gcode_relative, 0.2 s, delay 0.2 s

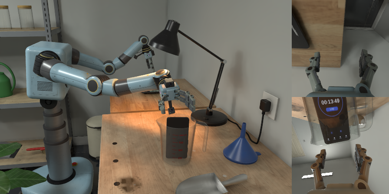R 593 -834 1066, 1 -99 -16, 99 -1 13, 81. L 693 241 950, 29 0 -96, 0 100 0, 104. Camera 383 -1554 1361, 14 94 -33, 99 -14 0

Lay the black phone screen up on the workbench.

G4 P0
